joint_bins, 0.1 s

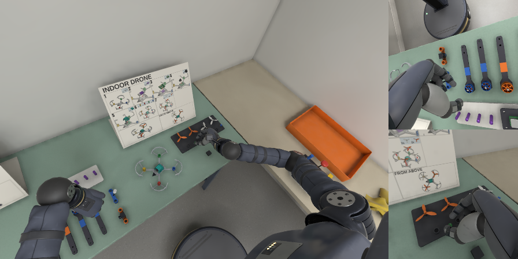R joints 34 40 -49 115 8 -81 110, 574 -181 68, 41 36 -84, 70 -72 3, 7, tips 15 31 125, 15 62 125, 7 44 74, -10 40 66, -21 39 59. L joints 85 55 -87 86 94 -83 -125, 578 329 122, 56 12 -82, 72 42 55, 16, tips 15 -25 124, 15 -69 126, 7 -43 74, -10 -40 66, -21 -39 59. Torso joints 719. Base. Camera 303 214 845, 35 -44 -83, -61 -78 16

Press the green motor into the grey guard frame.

125 127 127 124 125 133 129 18 128 128 128 128 128 128 128 128 128 128 128 128 128 128 128 128 128 128 128 128 128 128 40 128 128 128 128 128 128 128 128 128 128 128 128 128 128 128 128 128 128 128
